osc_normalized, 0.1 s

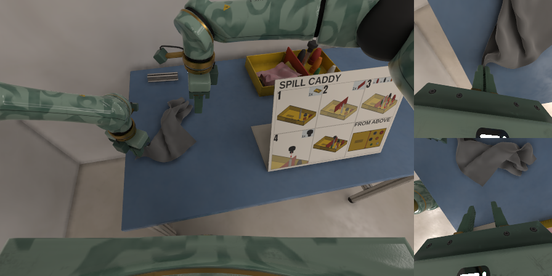R 475 25 209, 1 5 -100, 100 7 1, 36. L 408 229 44, 1 1 -100, -35 -94 -1, 2. Base. Head 0 57. Camera 110 0 596, 54 0 -84, 0 -100 0

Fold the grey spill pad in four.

[-0.002, 0.038, -0.112, -0.002, 0.010, -0.031, 0.34, 0.000, 0.000, 0.000, 0.000, 0.000, 0.000, 0.97, 0.000, 0.000, 0.000, 0.000, 0.000]
